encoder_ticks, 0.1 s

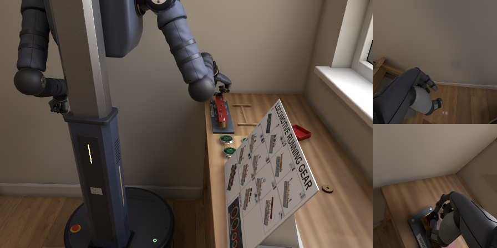R joints -22 27 6 116 -4 -74 61, 369 -422 810, 1 0 -100, 64 -77 0, 9, tips 18 30 106, 20 63 107, 7 43 70, -10 40 63, -21 39 57. L joints -46 -8 11 114 -27 -39 50, 203 317 707, 0 0 -100, -70 -72 0, 10, tips 15 -29 124, 15 -64 126, 6 -44 74, -10 -40 66, -22 -39 59. Torso joints 780. Base. Camera -1017 -492 1418, 86 14 -49, 17 -99 1
1800,2360,2118,3366,2005,1208,2739,9,18,30,106,20,63,107,7,43,70,-10,40,63,-21,39,57,1529,1958,2174,3344,1742,1603,2614,10,15,-29,124,15,-64,126,6,-44,74,-10,-40,66,-22,-39,59,780,0,0,2048

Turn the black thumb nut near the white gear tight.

1816,2338,2116,3361,1977,1178,2761,0,19,47,98,21,45,98,7,43,68,-10,40,61,-20,40,55,1530,1958,2174,3344,1743,1602,2614,10,15,-29,124,15,-64,125,6,-44,74,-10,-40,66,-21,-39,59,780,0,0,2048
